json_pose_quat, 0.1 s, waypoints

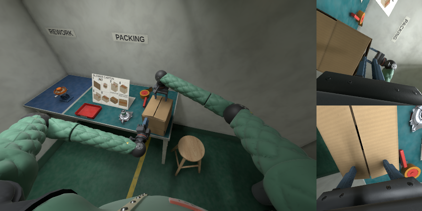R 838 45 235, 0 0 -100, 24 97 0, 79. L 609 128 232, 100 -7 -4, 6 25 97, 16. Base. Head 5 46. Camera 144 10 877, 69 6 -72, 8 -100 0
{"right": {"position": [0.838, 0.045, 0.235], "rotation": [0.002, 0.121, 0.993, 0.000], "gripper": 0.079}, "left": {"position": [0.609, 0.128, 0.232], "rotation": [0.563, 0.460, 0.557, 0.401], "gripper": 0.016}, "base": [0.000, 0.000, 0.000], "head": [0.082, 0.799]}

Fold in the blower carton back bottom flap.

{"right": {"position": [0.837, 0.042, 0.222], "rotation": [0.001, 0.117, 0.993, -0.001], "gripper": 0.080}, "left": {"position": [0.610, 0.128, 0.232], "rotation": [0.566, 0.460, 0.557, 0.397]}, "head": [0.086, 0.798]}
